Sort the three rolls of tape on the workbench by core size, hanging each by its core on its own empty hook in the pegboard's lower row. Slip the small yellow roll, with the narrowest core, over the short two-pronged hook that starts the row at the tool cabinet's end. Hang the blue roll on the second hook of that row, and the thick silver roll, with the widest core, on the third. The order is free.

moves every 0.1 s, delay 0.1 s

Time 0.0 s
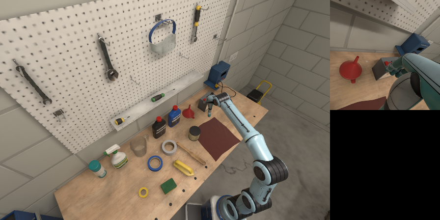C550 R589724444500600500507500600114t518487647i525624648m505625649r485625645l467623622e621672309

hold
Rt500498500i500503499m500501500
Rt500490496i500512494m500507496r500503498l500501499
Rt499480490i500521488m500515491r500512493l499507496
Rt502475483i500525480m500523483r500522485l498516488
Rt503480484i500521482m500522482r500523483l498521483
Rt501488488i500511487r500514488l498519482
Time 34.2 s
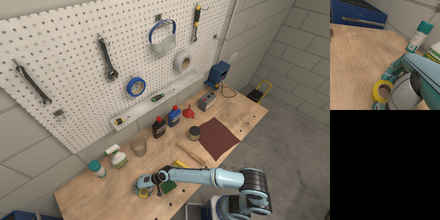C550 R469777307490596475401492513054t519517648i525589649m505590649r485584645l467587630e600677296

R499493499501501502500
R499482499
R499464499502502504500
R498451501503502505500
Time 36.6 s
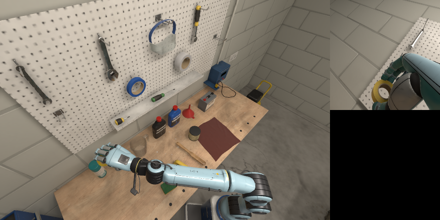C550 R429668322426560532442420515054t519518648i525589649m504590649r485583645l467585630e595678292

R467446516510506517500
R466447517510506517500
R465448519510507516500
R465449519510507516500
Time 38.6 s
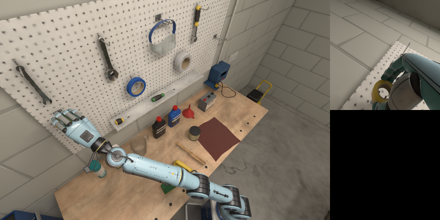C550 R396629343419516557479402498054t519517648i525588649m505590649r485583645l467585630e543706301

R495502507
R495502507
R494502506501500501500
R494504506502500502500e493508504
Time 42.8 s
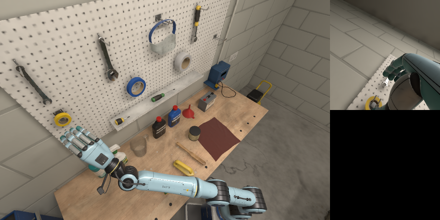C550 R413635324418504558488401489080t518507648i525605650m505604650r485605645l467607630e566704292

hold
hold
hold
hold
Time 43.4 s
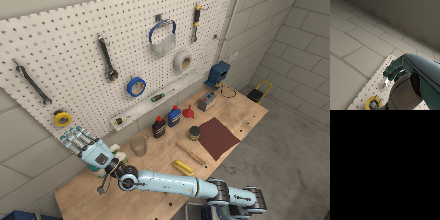C550 R413635324418504558488401489080t518507648i525605650m505604650r485605645l467607630e566704292

done
